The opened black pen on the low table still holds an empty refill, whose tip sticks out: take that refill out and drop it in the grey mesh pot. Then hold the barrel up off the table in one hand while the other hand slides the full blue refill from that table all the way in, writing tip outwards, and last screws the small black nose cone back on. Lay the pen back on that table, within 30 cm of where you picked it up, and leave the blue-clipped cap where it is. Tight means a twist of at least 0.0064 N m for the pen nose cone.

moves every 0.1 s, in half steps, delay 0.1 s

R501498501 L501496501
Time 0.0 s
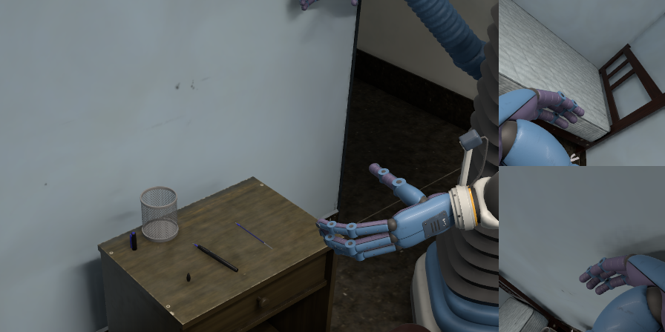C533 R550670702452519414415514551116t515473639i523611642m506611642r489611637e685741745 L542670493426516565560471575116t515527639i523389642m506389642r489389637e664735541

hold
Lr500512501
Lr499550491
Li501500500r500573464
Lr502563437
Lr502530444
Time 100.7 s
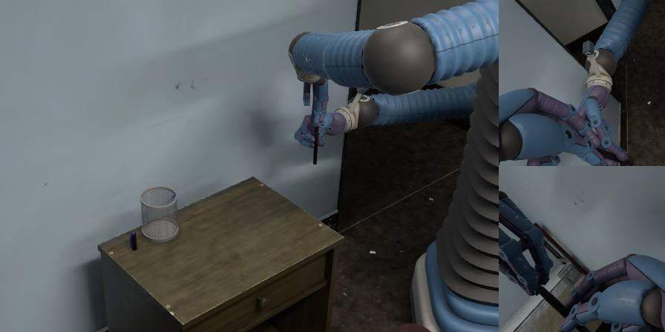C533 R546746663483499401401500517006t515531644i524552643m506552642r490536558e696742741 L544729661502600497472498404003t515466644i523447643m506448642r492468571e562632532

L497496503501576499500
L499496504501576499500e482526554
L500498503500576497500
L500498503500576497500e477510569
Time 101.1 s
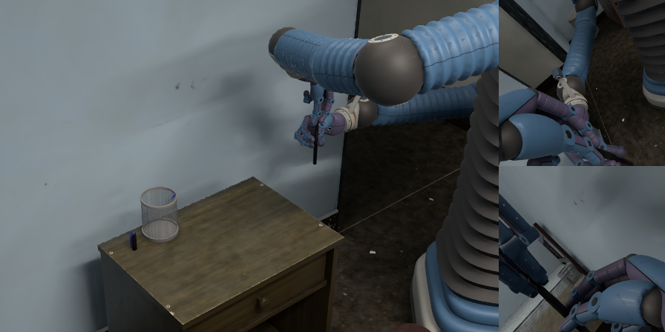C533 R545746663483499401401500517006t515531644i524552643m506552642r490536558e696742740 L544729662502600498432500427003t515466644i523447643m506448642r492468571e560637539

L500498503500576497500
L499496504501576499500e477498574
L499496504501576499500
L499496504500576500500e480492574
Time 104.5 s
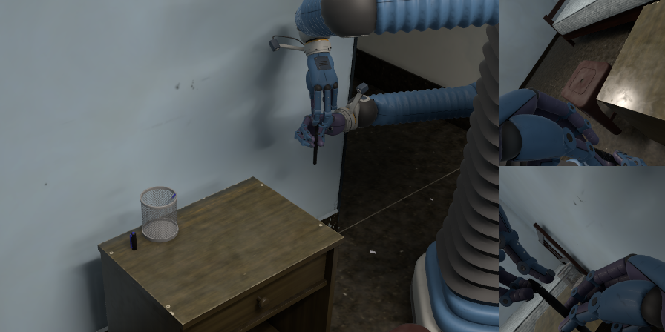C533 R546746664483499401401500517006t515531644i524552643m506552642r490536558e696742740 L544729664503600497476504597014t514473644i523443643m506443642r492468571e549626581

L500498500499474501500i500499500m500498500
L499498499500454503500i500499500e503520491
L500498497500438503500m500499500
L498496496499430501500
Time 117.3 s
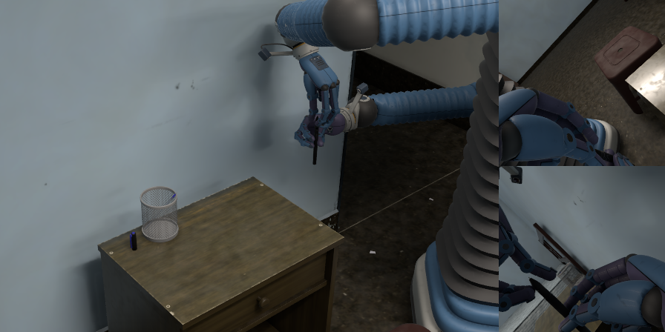C533 R545746664483499401401500517006t515532644i525553642m506553642r490536558e696742741 L543729664502600497424504564016t514473644i523442642m506442642r492468571e550631575

L500496494499430501500
L500500494499430501500e510522452
L498498496500430503500
L501496496500430503500e512514443
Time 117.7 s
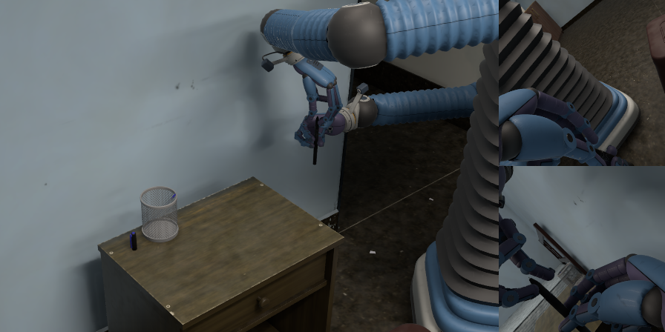C533 R546746664483499401401500517006t515532644i525553642m506553642r490536558e696742740 L543729663502600496403503525016t514473644i523442642m506442642r492468571e552634568

L501496496500428503500
L501496496499428501500e516510439
L503496494499430501500
L501496496500430503500e519502439
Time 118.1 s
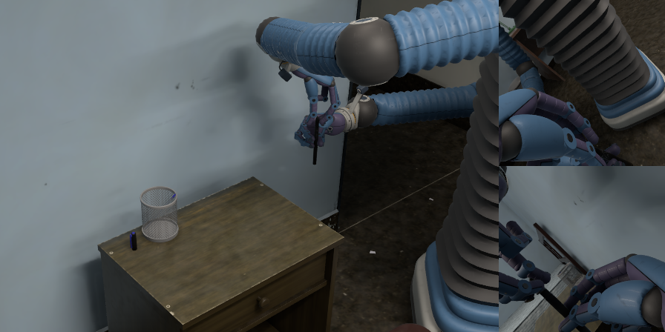C533 R546746664483499401401500517006t515532644i525553642m506553642r490536558e696742741 L543729662503600496405501468016t514473644i523442642m506442642r492468571e555636552

L503496497500430503500
L503496497500430503500e521496440
L506498497500428503500
L504498496500428503500e518482448
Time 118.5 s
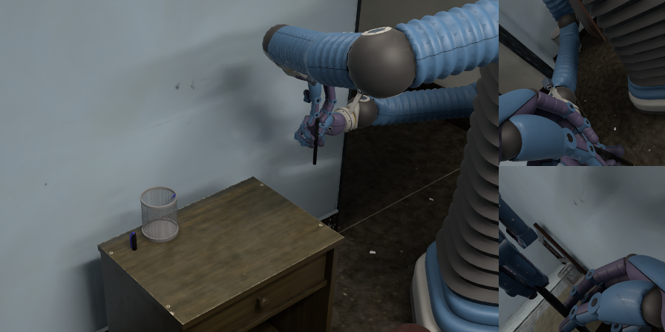C533 R546746663483499401401500517006t515532644i525553642m506553642r490536558e696742740 L543729662503600496428499430016t514473644i523442642m506442642r492468571e558636543

L504496498500436503500
L504496498500448503500
L504498498500464503500
Le501488493
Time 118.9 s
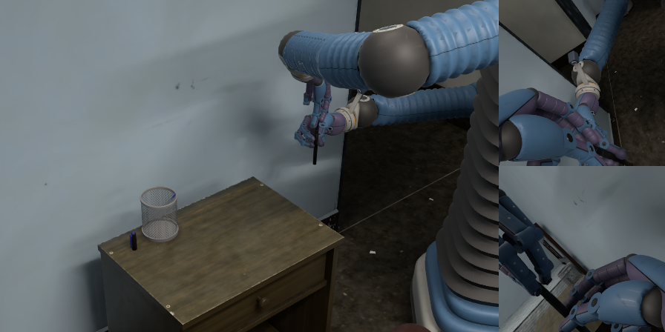C533 R546746663483499401401500517006t515532644i525553642m506553642r490536558e696742740 L544729662502600497466498406016t514473644i523442642m506442642r492468571e561630533

L501496501500496500500
hold
hold
Lt501496499i501502500m500502500
Lt501496499
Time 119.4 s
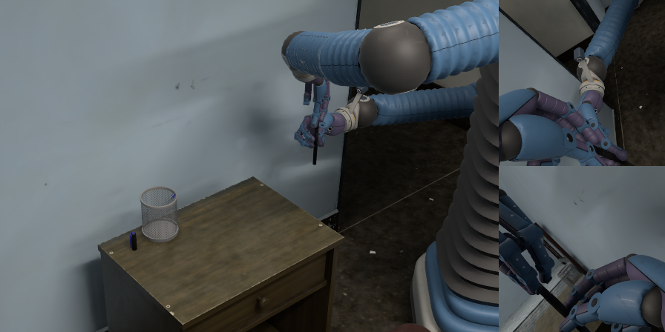C533 R545746663483499401401500517006t515532644i525553642m506553642r490536558e696742740 L544729662503600497468498405016t514473644i523442642m506442642r492468571e561629533

Lt501497500
Li500502500m500502500
Lm500502500
Li499502500m500502500
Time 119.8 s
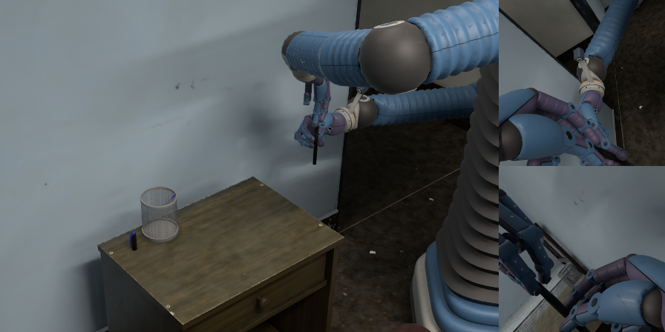C533 R546746663483499401401500517006t515532644i525553642m506552642r490536558e696742740 L544729662503600497468498405009t515469644i524445642m506444642r492468571e561629533

Li499502500m500503500
Ri497491497m500492496
Li500502500
Li500503500
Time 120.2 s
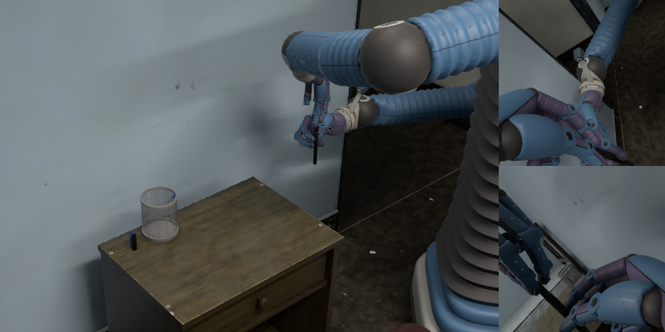C533 R545746663483499401401500517006t515532644i524553642m506552642r490536558e696742740 L544729662503600497468498405007t515469644i523446642m506448642r492468571e561629534

Li500502500
Li500501500
hold
Lt501491500i500501500m500502500
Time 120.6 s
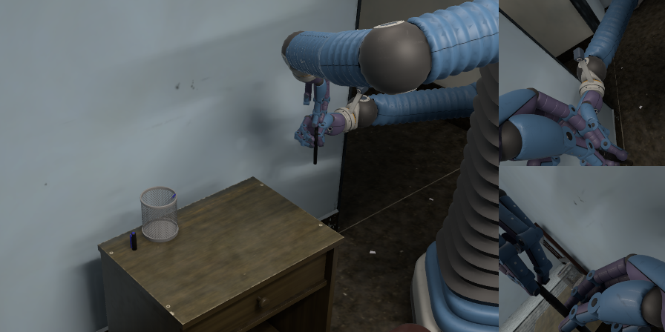C533 R545746663483499401401500517006t515532644i524553643m506552642r490536558e696742740 L544729662503600497468498405006t515469644i523448643m506448642r492468571e561629534

hold
Lt501491500
Lt501493499i499503498m500502499
Li499504498
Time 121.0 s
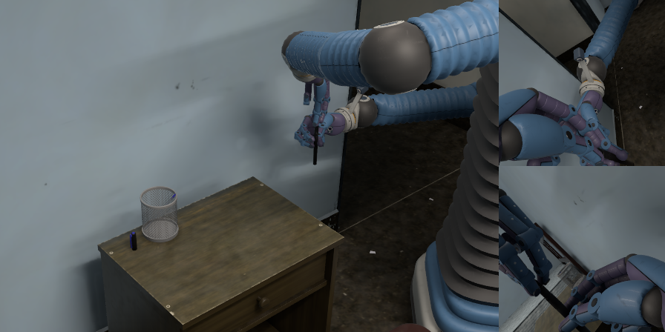C533 R546746663483499401401500517006t515532644i524553643m506552642r490536558e696742740 L544729662503600497468498405000t516463644i523448643m506448643r492468571e561629534

Lm500503498
Lt501493499m500504498
Lt501492499
Li499503499
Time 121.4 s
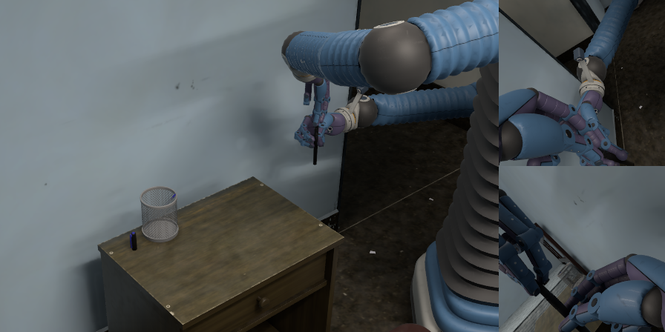C533 R546746663483499401401500517006t515532644i524553643m506552642r490536558e696742740 L544729662503600497468498405000t516462644i523448642m506449642r492468571e561629533

hold
hold
Lt500494500i500501499m500497500
Lt501492499i500500499
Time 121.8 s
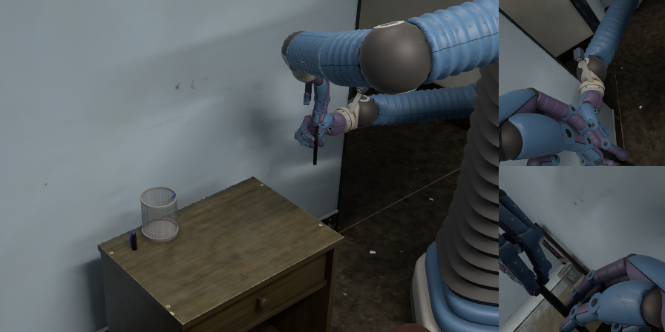C533 R546746663483499401401500517006t515532644i524553643m506553642r490536558e696742740 L544729662503600497468498405000t516462644i523447643m506449642r492468571e561629533

Lt501491499
Lt501491499i499503499m500501499
Lm500503499
Li499503499
